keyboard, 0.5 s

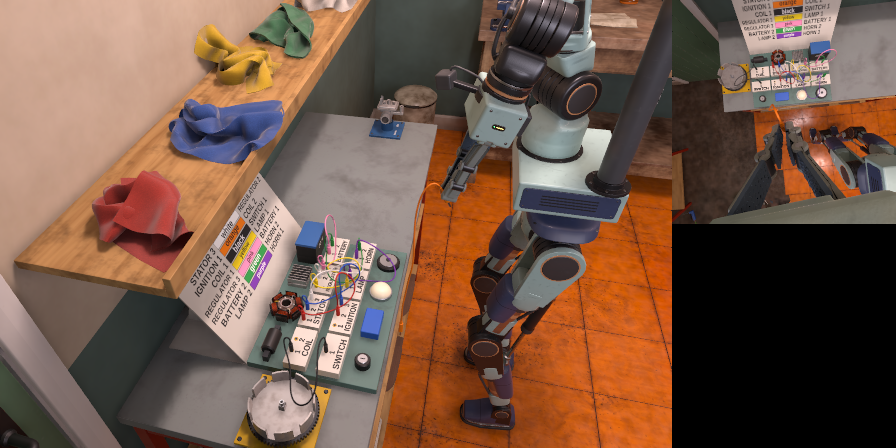R 174 501 657, -27 96 7, 10 -5 99, 8. Base. Camera 1721, -2 66 75, 100 3 0

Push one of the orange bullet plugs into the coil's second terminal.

> d4 f9 s30 k1 e1 j4 x8
